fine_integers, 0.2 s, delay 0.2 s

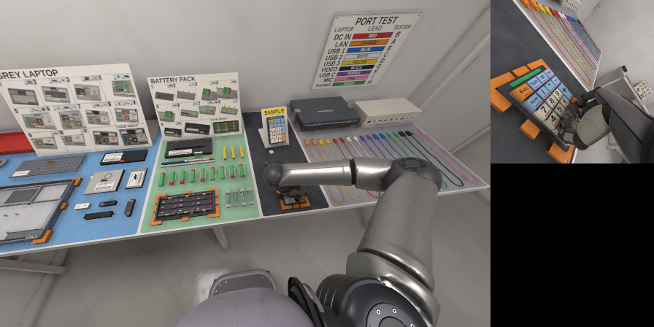R 394 -237 25, -1 0 -100, -4 -100 0, 6, tips 15 25 91, 16 50 92, 6 37 57, -8 35 50. Base. Head -8 52. Camera 125 -12 616, 61 -8 -79, -14 -99 0
39437,-23702,2509,-31406,669,102,621,1488,2451,9104,1552,5013,9201,567,3652,5666,-796,3456,5029,0,0,0,-1398,9088

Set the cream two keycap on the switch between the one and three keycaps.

39381,-23665,2432,-31355,664,99,374,1490,2500,9054,1555,4866,9136,565,3652,5701,-794,3459,5020,-2,10,-2,-1394,9083
